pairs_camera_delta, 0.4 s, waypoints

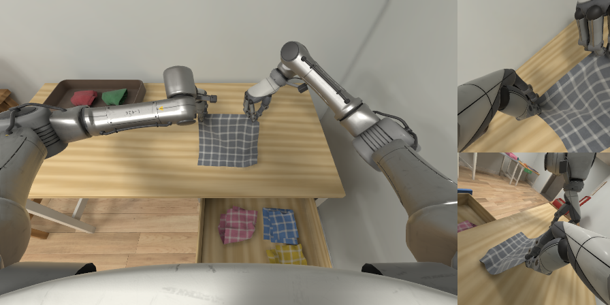R 95 -134 731, -9 61 79, -96 16 -23, 0, tips 17 42 135, 26 54 136, 7 54 137, -11 52 131. L -101 -135 730, 0 62 79, -10 78 -61, 0, tips 17 -44 135, 26 -56 136, 7 -53 136, -11 -51 131. Base. Head 0 56. Camera 1520, 0 -56 -83

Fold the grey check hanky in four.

R: position x=+0 y=-1 z=+30 rotation rx=+0.4 ry=+0.3 rz=+0.4 thumb thumb_x=+1 thumb_y=+16 thumb_z=-5 index index_x=-3 index_y=-10 index_z=-4 middle middle_x=-1 middle_y=-7 middle_z=-3 ring ring_x=+0 ring_y=+1 ring_z=+0 | L: position x=+0 y=-1 z=+30 rotation rx=+1.0 ry=+0.0 rz=+0.0 thumb thumb_x=+3 thumb_y=-19 thumb_z=-6 index index_x=-3 index_y=+10 index_z=-4 middle middle_x=-1 middle_y=+7 middle_z=-3 ring ring_x=+0 ring_y=+0 ring_z=+0 | base forward=+0 left=+0 turn_left=+0.0
